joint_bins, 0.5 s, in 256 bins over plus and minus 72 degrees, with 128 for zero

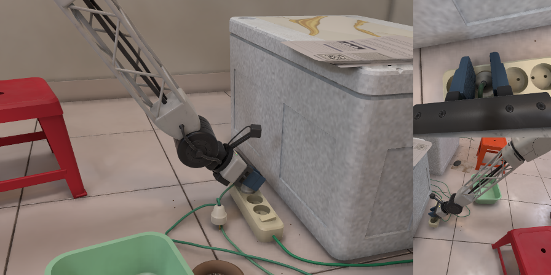R joints 42 94 29 22 10 -18 -8, 853 -771 72, 55 -57 -61, -72 -69 0, 24. Camera 31 -1067 548, 82 42 -39, 47 -88 2

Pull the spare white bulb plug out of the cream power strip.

131 128 127 129 86 126 180 0
